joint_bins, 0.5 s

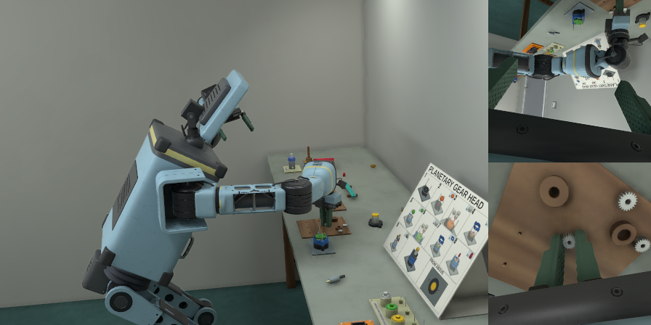R joints 119 15 -91 74 -92 87 25, 589 -58 818, 0 1 -100, 57 -82 -1, 13. L joints 118 58 -26 136 119 -82 13, 325 152 1154, 29 -73 -62, 95 29 12, 110. Torso joints 325. Base. Camera -54 -1865 1645, 18 94 -29, 97 -21 -8

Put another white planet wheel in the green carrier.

133 130 131 131 132 134 127 1 128 128 128 128 128 128 128 255 128 128 128 128
